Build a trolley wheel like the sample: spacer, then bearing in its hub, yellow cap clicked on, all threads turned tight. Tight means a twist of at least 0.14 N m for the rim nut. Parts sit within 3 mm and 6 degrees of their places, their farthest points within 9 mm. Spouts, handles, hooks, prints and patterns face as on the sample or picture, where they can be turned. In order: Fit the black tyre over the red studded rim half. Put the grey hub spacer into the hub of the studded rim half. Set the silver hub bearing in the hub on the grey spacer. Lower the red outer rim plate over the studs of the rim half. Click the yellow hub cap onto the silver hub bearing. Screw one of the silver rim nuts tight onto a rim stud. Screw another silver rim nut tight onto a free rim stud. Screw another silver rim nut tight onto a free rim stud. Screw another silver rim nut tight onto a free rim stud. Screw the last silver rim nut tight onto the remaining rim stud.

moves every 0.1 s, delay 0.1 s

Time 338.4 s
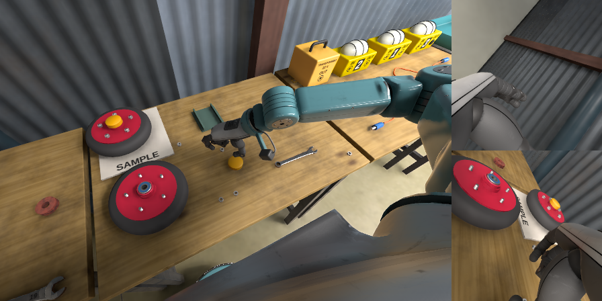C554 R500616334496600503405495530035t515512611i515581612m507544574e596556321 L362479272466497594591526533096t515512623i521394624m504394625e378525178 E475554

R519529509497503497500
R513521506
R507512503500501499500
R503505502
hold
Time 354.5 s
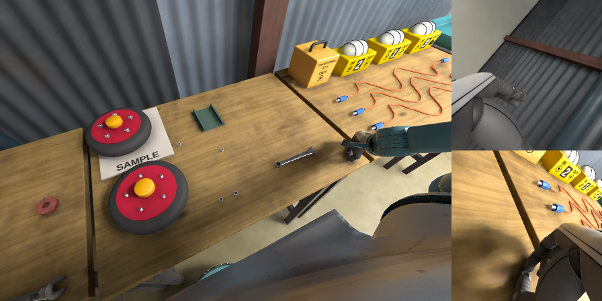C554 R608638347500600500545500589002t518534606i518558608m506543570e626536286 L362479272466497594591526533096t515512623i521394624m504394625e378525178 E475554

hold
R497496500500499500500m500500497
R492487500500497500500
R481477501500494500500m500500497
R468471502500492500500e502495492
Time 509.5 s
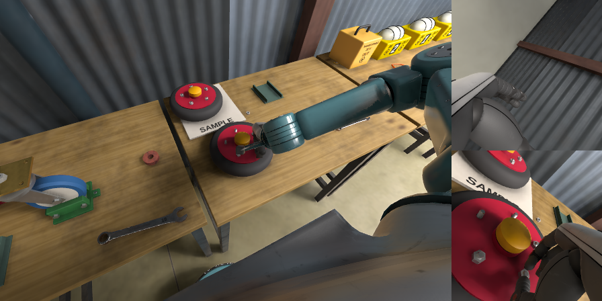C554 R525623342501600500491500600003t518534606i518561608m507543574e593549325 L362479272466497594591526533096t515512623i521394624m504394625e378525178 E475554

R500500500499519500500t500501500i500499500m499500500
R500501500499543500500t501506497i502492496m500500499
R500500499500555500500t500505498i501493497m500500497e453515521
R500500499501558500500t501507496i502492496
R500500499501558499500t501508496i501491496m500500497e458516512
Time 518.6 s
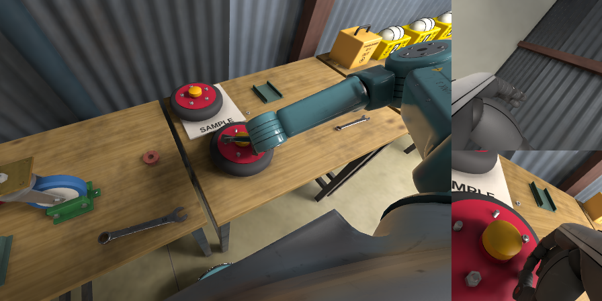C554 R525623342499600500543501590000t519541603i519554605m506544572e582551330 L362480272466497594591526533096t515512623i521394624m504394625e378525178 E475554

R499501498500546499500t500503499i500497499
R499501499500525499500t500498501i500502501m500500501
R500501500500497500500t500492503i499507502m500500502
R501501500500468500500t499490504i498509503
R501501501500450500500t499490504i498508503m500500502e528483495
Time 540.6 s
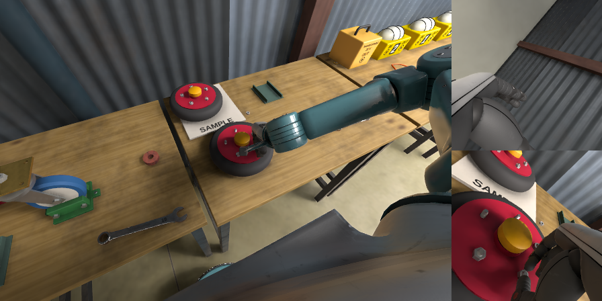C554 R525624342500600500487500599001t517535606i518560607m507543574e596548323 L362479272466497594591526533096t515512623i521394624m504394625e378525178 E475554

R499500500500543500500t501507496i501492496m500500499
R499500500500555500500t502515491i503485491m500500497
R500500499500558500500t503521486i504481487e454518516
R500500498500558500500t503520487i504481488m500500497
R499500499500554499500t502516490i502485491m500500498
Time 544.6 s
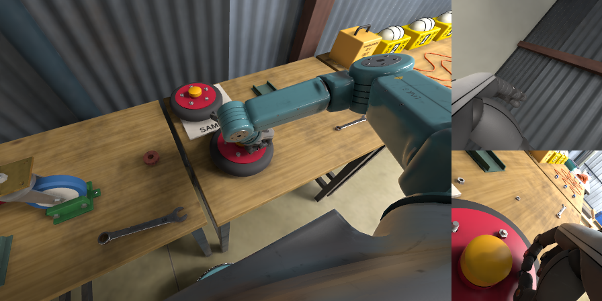C554 R525624342500600500586500551000t517539605i522556606m506544570e572558332 L362480272466497594591526533096t515512623i521394624m504394625e378525178 E475554

R501501501500458500500t501497501i499502500e522486497
R500500501500446500500t500496502i499503500
R500500501500443500500t500497500i499503500
R500500501500443500500e546483482
R500500501500447500500t500498500
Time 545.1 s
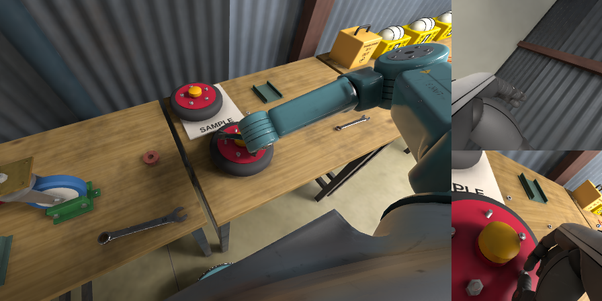C554 R525624342500600500536500593001t517536605i519559606m506544572e584552329 L362479272466497594591526533096t515512623i521394624m504394625e378525178 E475554

R500500500500466500500
Rt500498501i499501501m500500501
R500500501500498501500m500500502
Ri499502501
hold
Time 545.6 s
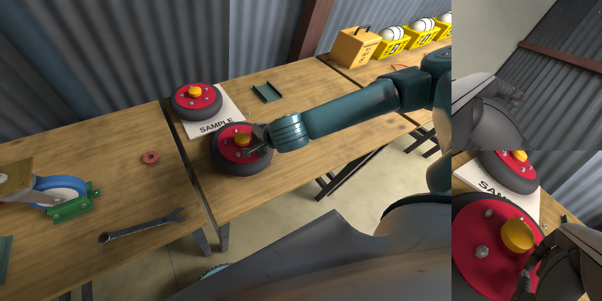C554 R525624342500600500486500599004t517533606i518561607m506543573e596548323 L362480272466497594591526533096t515512623i521394624m504394625e378525178 E475554

R500500500500500500500t500502500i500498500
R500500500500499500500t501505498i501495498m500500499
Rt500502500i500498500m500500501
R500499500t500502499i500498499m499500500
R500499500500513500500t502509495i502491495m500500498
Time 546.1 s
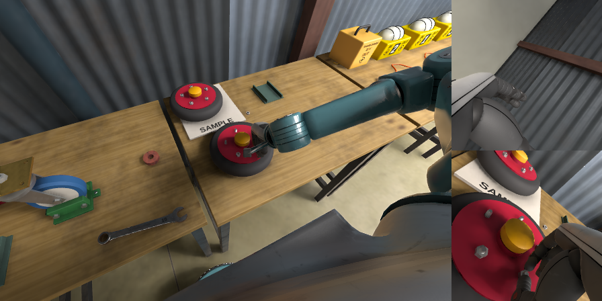C554 R525624342500600500485500599002t517535605i518559607m506543573e597548322 L362480272466497594591526533096t515512623i521394624m504394625e378525178 E475554

R500500500499535500500t503517490i504484490m500500497e468506518
R500501499499550500500t503519489i504483489m500500497
R499500499500555499500t502514492i503488494m500500497
R500500498500556499500t501512494i502489496m500500497e457518513
R500501498500557499500t499495503i499504504m500500502
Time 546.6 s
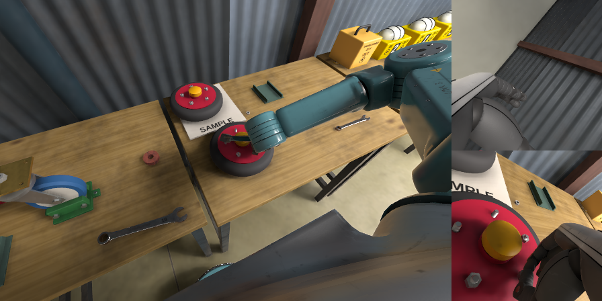C554 R525623342499600500544501590000t519542603i520553604m506543570e582552329 L362479272466497594591526533096t515512623i521394624m504394625e378525178 E475554

R500501498500545499500t499490504i498510503m500499504
R500501498500525499500
R500502500500496500500t500491503i499509502m500500502e500497501
R501501501500468500500t500496500i500503501m500501501e515488499
R501500501500450500500t500499499m500501501
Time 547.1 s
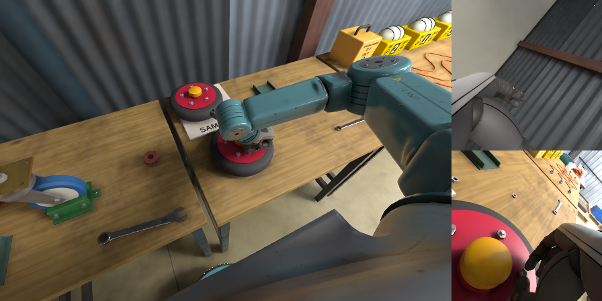C554 R525624341500600500585500552005t518533607i518562607m506543573e572557332 L362479272466497594591526533096t515512623i521394624m504394625e378525178 E475554

R500500501500444500500i500499500
R500500501500443500500e544482485
R500500501500443500500
R500499501500455500500t500505500i500495500
R500500501500475501500
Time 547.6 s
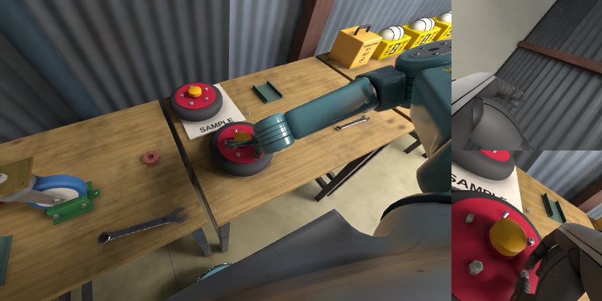C554 R525624342501600500506500600006t518532606i518562608m506543574e591549326 L362479272466497594591526533096t515512623i521394624m504394625e378525178 E475554

R500500500500504501500
R500500500500533501500t501503498i501496497m500500499e472506516
R500500499500550500500t501511493i502489492m500500497
R500500499500556500500t502518488i504482487
R499500498500558500500t502520487i504481487m500500497e456517514
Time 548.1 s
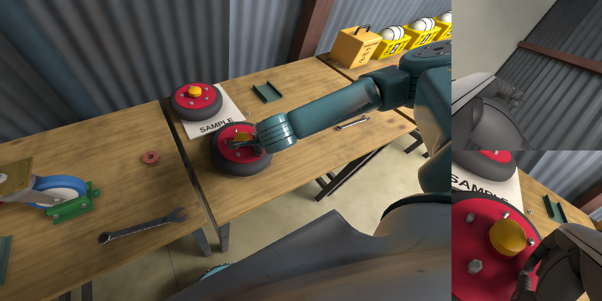C554 R525624342500600500524500597001t518535606i518559608m506544573e587550327 L362479272466497594591526533096t515512623i521394624m504394625e378525178 E475554

R499500498500558499500m500500497
R499500498500546499500t501510494i502489494m500500499
R500500499500525499500t500499500i499500500m500500501
R500500500500497500500i499501500m500500502
R501500500500469500500t500498500i500502500e516488499
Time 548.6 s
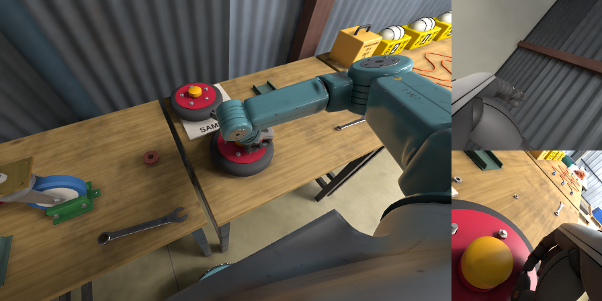C554 R525624342500600500587500549001t518536606i518559608m506544570e571558331 L362479272466498594591526533096t515512623i521394624m504394625e378525178 E475554

R501500501500450500500t500497500i500502500
R500500501500444500500i500502500m500500502
R500500501500443500500e544482485
R500499501500443501500m500500502
R500499501500455501500t500501500i500499499m500500502
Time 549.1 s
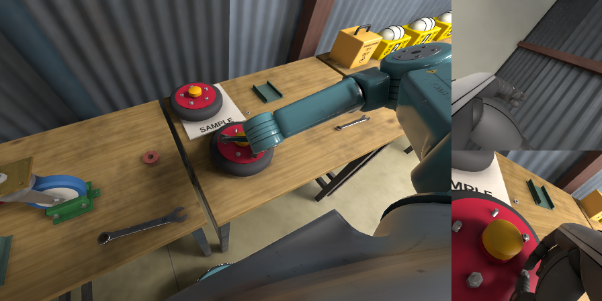C554 R525624342501600500526500596005t518533606i518562608m507543573e586551328 L362479272466497594591526533096t515512623i521394624m504394625e378525178 E475554

R500500501500476501500t500506498i501494497m499500500
R500500500500504500500t499502501i500497500m500500501
R500500500500532500500t500503499i500497499e472506516
R500501499500550500500t501510495i502491495m500500498
R500500499500557500500t500501501i500501501m500500501
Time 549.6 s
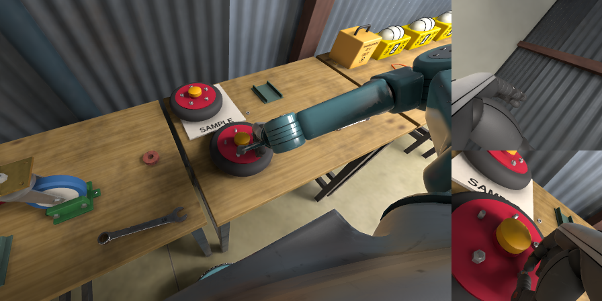C554 R525624342500600500505500600000t518536606i518558607m506543574e592549325 L362480272466497594591526533096t515512623i521394624m504394625e378525178 E475554

R500500499500558500500t501504498i501495498m500500499e456517514
R500500499500558499500t502510494i502488494m500500497
R500500499500546499500t501505497i501494497m500500498
R499500499500525499500t500501500i501501500m500500501
R500501500500497500500t500499500i500502500m500500502
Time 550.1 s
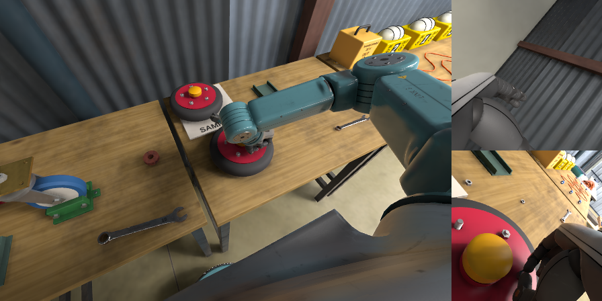C554 R525623342500600500584500554000t517538605i519556606m506543571e573557331 L362479272466497594591526533096t515512623i521394624m504394625e378525178 E475554

R500501501500468500500t500498500i500503500e515490498
R501500501500450500500t500496502i500503500
R501500501500444500500t500498500e537481491
R500500501500444500500t500498500i500502500
R500500501500443500500
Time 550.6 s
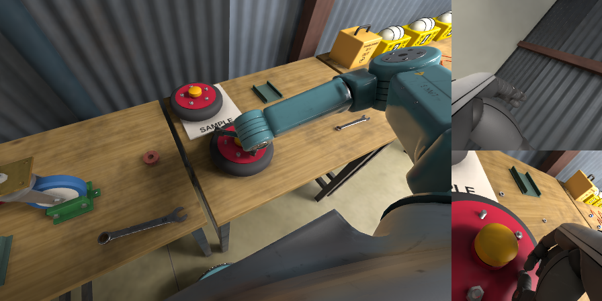C554 R525624342500600500545500589000t517536606i519559606m506543573e582553330 L362479272466497594591526533096t515512623i521394624m504394625e378525178 E475554

R500500501500455500500e540487480
R501500500500477501500t500498501
R499500500500493501500t500498501i499501501m500500501
Rt500498501
Rt500498500i499501501
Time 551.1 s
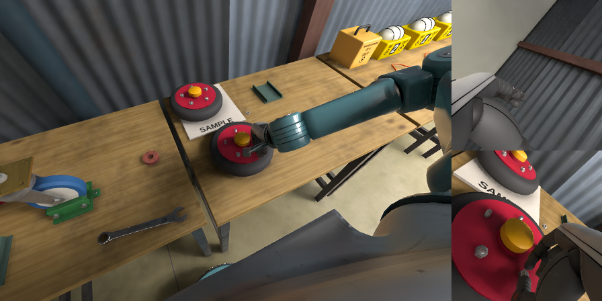C554 R525624342500600500485500599003t517534606i519561607m506543573e596548323 L362479272466497594591526533096t515512623i521394624m504394625e378525178 E475554

Rt501503500i500498500
Rt501502499i500499499
Rt501509496i501492496m500500498
Rt500502501i500497501m500500501
R500499500500505500500t501506497i501494498m500500499
R500500500500523500500t501513493i502489494m500500497
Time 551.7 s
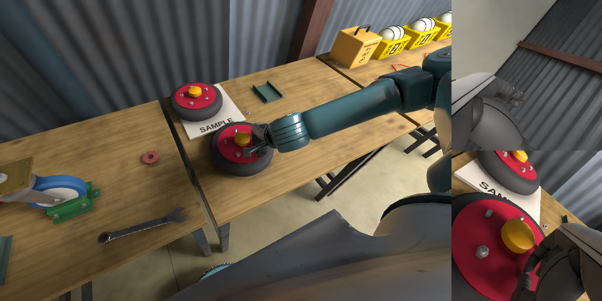C554 R525624342500600500485500599000t518536606i519558606m506543573e596548323 L362479272466497594591526533096t515512623i521394624m504394625e378525178 E475554

R500501500500543500500t502519487i504484488e462511520
R500500498500553500500t502514491i503487491m500500497
R500500498500556499500t502512493i502488493m500500497e455516516
R500500498500557499500t503510495i502490495m500500497
R499501498500553500500t502507497i501493497m500500498e467516506
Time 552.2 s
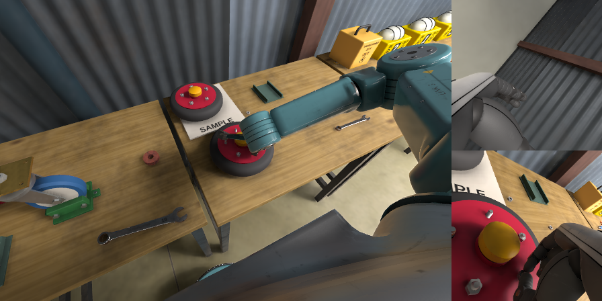C554 R525623342500600500552500585000t517539605i520557606m507543569e580553330 L362479272466497594591526533096t515512623i521394624m504394625e378525178 E475554

R499501499500535500500t500502499i498498499m500500501
R500501499500512500500t500499500i499501500m500500502
R500501500500481500500t500498500i499502500
R500501501500457500500t500497500i499503500
R500500501500446500500t500496500i499503500e533482494
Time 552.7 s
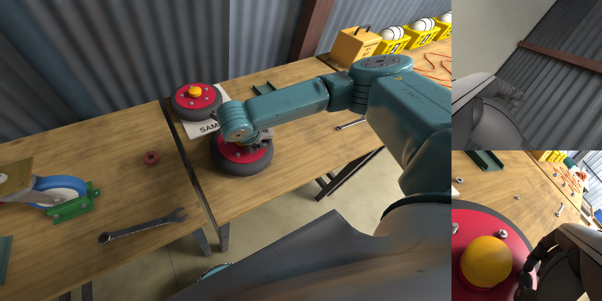C554 R525624342500600500582500558000t517538605i519557607m507543569e573557331 L362480272466497594591526533096t515512623i521394624m504394625e378525178 E475554

R501500501500444500500i499503500
R500500501500443500500
R500500501500446500500t501501501i500499501m500500505e546484478
R500499500500465500500t501501500i500499500
R500499500500489500500t502508497i501492497m500500501
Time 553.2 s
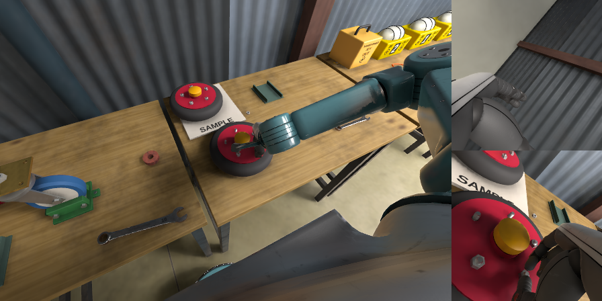C554 R525624342500600500497500600002t517535605i518561607m507543570e593549325 L362479272466497594591526533096t515512623i521394624m504394625e378525178 E475554

R500501500499519500500t501500500i500499500m500501501
R500501500500543501500t501507497i501493497m500500499
R500500499500555500500t502512493i503488493m500500497e454514521
R500500499500558500500t502516491i503485491
R500500498500558499500t502515491m500500497
